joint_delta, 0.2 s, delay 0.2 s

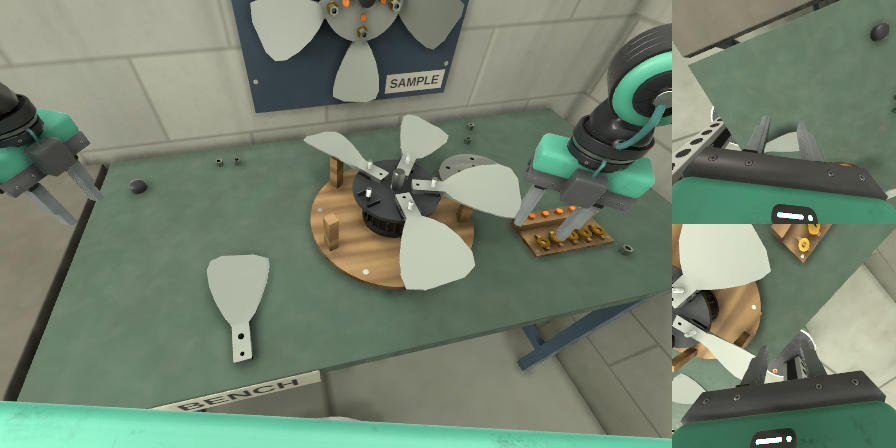R joints 107 65 -92 128 -76 96 90, 430 -279 195, -1 0 -100, -44 -90 0, 46. L joints 115 80 -98 125 -77 101 -59, 423 394 205, 0 0 -100, 97 -25 0, 40. Torso joints 608. Base. Head 3 50. Camera 131 4 533, 64 3 -77, 5 -100 0

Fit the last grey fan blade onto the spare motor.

R487340490508498442558499 L501501500500501500500500 B500500500 E499500
